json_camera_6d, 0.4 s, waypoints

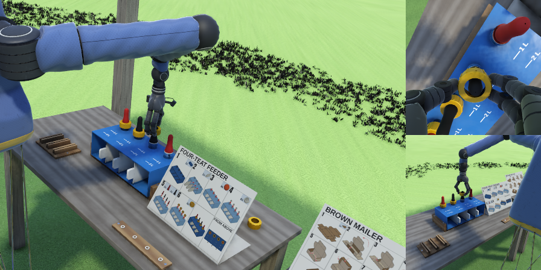R -222 -30 1981, -14 89 43, -25 39 -89, 47, tips 0 -35 176, 15 36 178, -15 34 178. Base. Camera 1093, 14 -89 -43
{"arm": {"position": [-0.222, -0.030, 1.981], "rotation": [0.956, 0.236, -0.172, -0.255, 0.385, -0.887], "gripper": 0.047, "thumb": [0.000, -0.035, 0.176], "index": [0.015, 0.036, 0.178], "middle": [-0.015, 0.034, 0.178]}, "base": [0.000, 0.000, 0.000]}

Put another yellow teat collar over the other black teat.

{"arm": {"position": [-0.229, 0.011, 2.000], "rotation": [0.956, 0.236, -0.172, -0.255, 0.389, -0.885], "gripper": 0.033, "thumb": [0.000, -0.007, 0.167], "index": [0.015, 0.013, 0.172], "middle": [-0.015, 0.011, 0.172]}, "base": [0.000, 0.000, 0.000]}
